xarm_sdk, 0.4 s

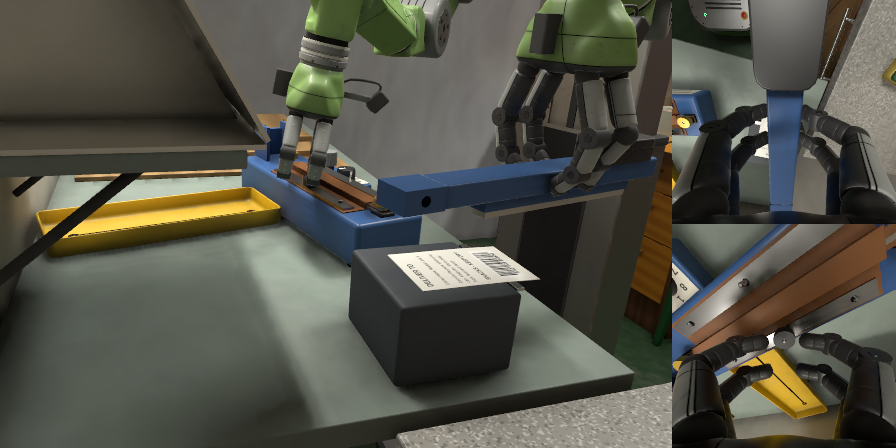R 570 73 75, 15 -9 -98, 51 86 0, 29, tips 18 -22 130, 18 23 130, -18 20 130, -18 -20 130. L 483 396 160, 0 0 -100, 1 100 0, 29, tips 18 22 146, 18 -23 146, -18 -23 146, -18 22 146. Base. Camera 926 732 292, -50 -79 -35, -85 52 5
right.set_servo_cartesian([570.3, 73.4, 74.7, -179.7, 10.1, 149.5])
right.set_gripper_position(196)
right.move_thumb(18.2, -22.3, 129.9)
right.move_index(18.4, 22.9, 130.4)
right.move_middle(-18.4, 20.2, 129.9)
right.move_ring(-18.4, -20.4, 129.9)
left.set_servo_cartesian([482.5, 396.0, 159.9, -179.9, 0.0, 179.6])
left.set_gripper_position(195)
left.move_thumb(18.2, 22.3, 145.8)
left.move_index(18.4, -22.5, 145.6)
left.move_middle(-18.4, -22.6, 145.6)
left.move_ring(-18.4, 22.2, 145.8)
base.move(0.0, 0.0, 0.0)

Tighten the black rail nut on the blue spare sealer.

right.set_servo_cartesian([571.9, 87.7, 74.5, -179.7, 10.0, 198.0])
right.set_gripper_position(185)
right.move_thumb(18.2, -21.2, 130.8)
right.move_index(18.4, 21.6, 130.4)
right.move_middle(-18.4, 21.4, 130.5)
right.move_ring(-18.4, -21.3, 130.0)
left.set_servo_cartesian([482.8, 395.8, 161.0, -179.9, 0.1, 179.6])
left.set_gripper_position(96)
left.move_thumb(18.2, -10.8, 128.8)
left.move_index(19.4, 23.5, 117.6)
left.move_middle(-17.4, 23.4, 117.6)
left.move_ring(-17.4, -23.7, 116.9)
base.move(0.1, 0.0, 0.0)
